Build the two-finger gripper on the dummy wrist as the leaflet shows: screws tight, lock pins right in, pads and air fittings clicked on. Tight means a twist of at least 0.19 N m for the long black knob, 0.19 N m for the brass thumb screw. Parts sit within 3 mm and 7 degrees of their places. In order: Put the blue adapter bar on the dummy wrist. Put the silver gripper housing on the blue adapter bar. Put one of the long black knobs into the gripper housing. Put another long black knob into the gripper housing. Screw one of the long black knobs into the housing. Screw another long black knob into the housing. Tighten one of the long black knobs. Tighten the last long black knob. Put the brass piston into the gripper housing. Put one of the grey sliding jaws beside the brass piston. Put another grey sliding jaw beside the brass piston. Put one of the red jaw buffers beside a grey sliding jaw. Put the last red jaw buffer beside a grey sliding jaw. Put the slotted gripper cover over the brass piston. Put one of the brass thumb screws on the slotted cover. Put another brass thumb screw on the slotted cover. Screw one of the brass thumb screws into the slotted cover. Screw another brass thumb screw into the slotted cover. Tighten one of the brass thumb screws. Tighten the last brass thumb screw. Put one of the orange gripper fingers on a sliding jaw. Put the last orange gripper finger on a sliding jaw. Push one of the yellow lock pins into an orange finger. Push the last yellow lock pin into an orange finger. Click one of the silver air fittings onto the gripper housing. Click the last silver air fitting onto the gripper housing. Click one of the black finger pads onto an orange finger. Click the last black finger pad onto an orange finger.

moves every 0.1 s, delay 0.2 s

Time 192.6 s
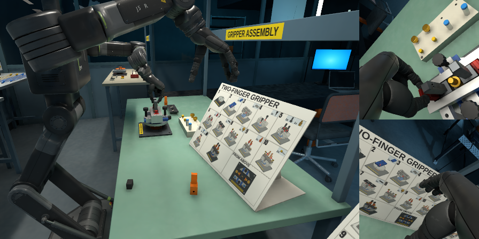C522 R525530401500600500598500521096t515488623i521606624m504606625r487607622l472604602e439505355 L470577510485599507403487479003t516466624i516442625m507455563r490457556l478458551e436517579

L497495499
L498493500
hold
Lt501491498i502510497
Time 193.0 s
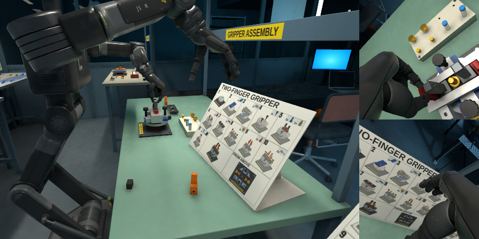C522 R525530401500600500598500521096t515488623i521606624m504606625r487607622l472604602e439505355 L470576510483599503403484480002t516465623i516441625m507455563r490457556l478458551e435517580

L499499501
hold
hold
L499499501500502501500
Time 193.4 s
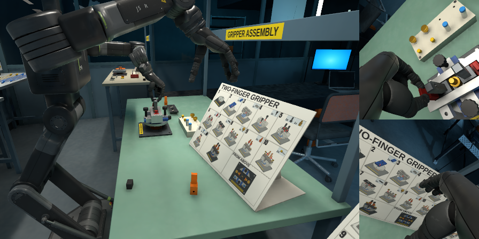C522 R525530401500600500598500521096t515488623i521606624m504606625r487607622l472604602e439505355 L470575510483599503403484480002t516466624i516441625m507455563r490457556l478458551e435517581

L498499502500504502500
L499500502
L499502502
L499503501
